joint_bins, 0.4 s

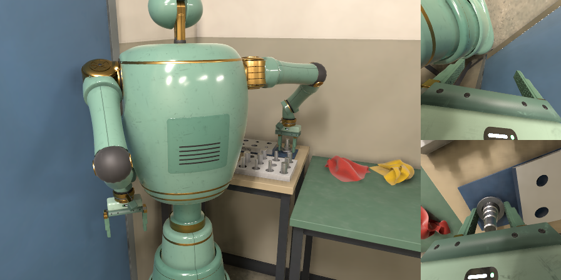R joints 84 80 -120 79 -100 60 -153, 348 -583 875, 0 0 -100, 72 70 0, 56. L joints -59 0 -8 130 15 -80 29, 33 205 775, 0 0 -100, 0 100 0, 110. Torso joints 408. Base. Camera -1053 255 1448, 90 -29 -31, -31 -95 0

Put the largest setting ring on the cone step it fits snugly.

128 127 128 127 128 128 129 163 128 128 128 128 128 128 128 255 128 128 128 128
